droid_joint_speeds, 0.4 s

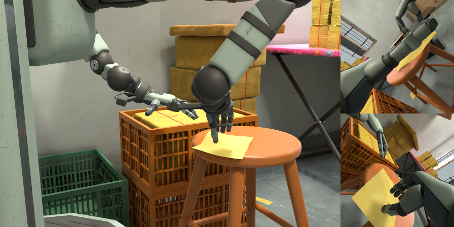R joints 100 76 -19 138 -82 24 -129, 296 -341 502, 36 0 -93, 93 -1 36, 27, tips 12 6 105, 18 46 105, 4 46 105, -11 47 102. L joints 95 -11 33 91 -23 20 -73, 389 -194 482, 9 -35 -93, -22 91 -36, 81, tips 103 -4 29, 19 -101 99, 3 -105 102, -11 -101 98. Torso joints 410. Camera -587 -531 748, 92 33 -22, 33 -94 -2

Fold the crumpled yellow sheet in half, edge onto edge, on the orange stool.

[0.27, 1.29, 0.08, -0.26, 0.70, -0.90, -0.40, 0.66, 0.000, 0.000, 0.000, 0.000, 0.000, 0.000, 0.000, 0.000, 0.000, 0.000, 0.000, 0.000, -0.27, -0.06, 0.14, -0.34, 0.12, -0.18, -0.12, 0.00, 0.000, 0.000, 0.000, 0.000, 0.000, 0.000, 0.000, 0.000, 0.000, 0.000, 0.000, 0.000, 0.003]
